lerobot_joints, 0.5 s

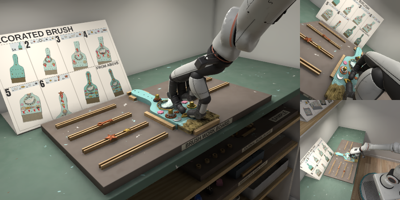R joints 53 -1 129 39 29 -75, 426 -340 840, 3 -1 -100, 92 -40 3, 1, tips 25 49 155, 26 80 157, 9 64 90, -14 60 80, -31 59 73. Torso joints 370. Base. Camera 183 320 1205, 44 -80 -41, -89 -46 -4
{"j1.pos": 53.0, "j2.pos": -1.4, "j3.pos": 128.7, "j4.pos": 39.3, "j5.pos": 29.2, "j6.pos": -75.2, "grip.pos": 1, "thumb_x.pos": 24.6, "thumb_y.pos": 49.5, "thumb_z.pos": 155.0, "index_x.pos": 25.8, "index_y.pos": 80.3, "index_z.pos": 157.0, "middle_x.pos": 9.1, "middle_y.pos": 64.2, "middle_z.pos": 89.6, "ring_x.pos": -13.9, "ring_y.pos": 60.2, "ring_z.pos": 79.8, "little_x.pos": -31.1, "little_y.pos": 59.3, "little_z.pos": 72.6, "t1.pos": 369.7, "forward.pos": 0.0, "left.pos": 0.0, "turn_left.pos": 0.0}

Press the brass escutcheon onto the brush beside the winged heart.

{"j1.pos": 52.8, "j2.pos": -0.2, "j3.pos": 129.4, "j4.pos": 41.9, "j5.pos": 27.7, "j6.pos": -77.4, "grip.pos": 0, "thumb_x.pos": 26.4, "thumb_y.pos": 63.1, "thumb_z.pos": 149.2, "index_x.pos": 28.0, "index_y.pos": 68.7, "index_z.pos": 151.4, "middle_x.pos": 9.1, "middle_y.pos": 63.6, "middle_z.pos": 90.4, "ring_x.pos": -14.1, "ring_y.pos": 60.5, "ring_z.pos": 79.4, "little_x.pos": -30.5, "little_y.pos": 59.2, "little_z.pos": 73.1, "t1.pos": 368.9, "forward.pos": 0.0, "left.pos": 0.0, "turn_left.pos": 0.0}
